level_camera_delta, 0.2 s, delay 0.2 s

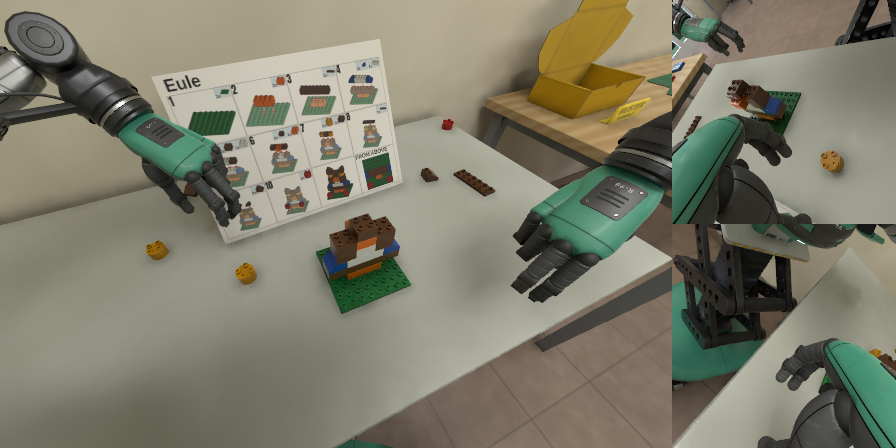R 263 292 164, 0 100 1, -85 1 -53, 55, tips 15 12 124, 24 81 125, 6 82 125, -10 40 66, -21 39 60. L -210 255 266, 1 100 0, -95 1 32, 57, tips 15 -10 125, 24 -83 125, 6 -82 125, -10 -40 66, -21 -40 59. Base. Head 8 30. Camera 382, -3 74 67, 100 4 0

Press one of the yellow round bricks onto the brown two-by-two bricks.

R500500500500500500501t500499500i500500500m500500500r500500500l500500500 L402524509500534501499t500500500i500501500m500500500r500500500l500500499 B500500500 E500500
